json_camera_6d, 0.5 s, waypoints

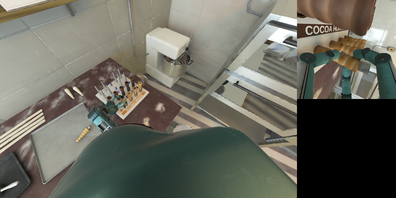R -195 11 754, 55 -47 69, 49 -49 -72, 34, tips 0 -25 150, 22 12 151, -22 13 151. Base. Camera 1534, 0 -50 -86
{"arm": {"position": [-0.195, 0.011, 0.754], "rotation": [-0.674, -0.737, 0.037, 0.494, -0.487, -0.720], "gripper": 0.034, "thumb": [0.000, -0.025, 0.150], "index": [0.022, 0.012, 0.151], "middle": [-0.022, 0.013, 0.151]}, "base": [0.000, 0.000, 0.000]}

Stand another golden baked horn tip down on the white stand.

{"arm": {"position": [-0.194, 0.011, 0.753], "rotation": [-0.675, -0.737, 0.037, 0.494, -0.488, -0.719], "gripper": 0.036, "thumb": [0.000, -0.027, 0.150], "index": [0.023, 0.014, 0.151], "middle": [-0.023, 0.013, 0.151]}, "base": [0.000, 0.000, 0.000]}
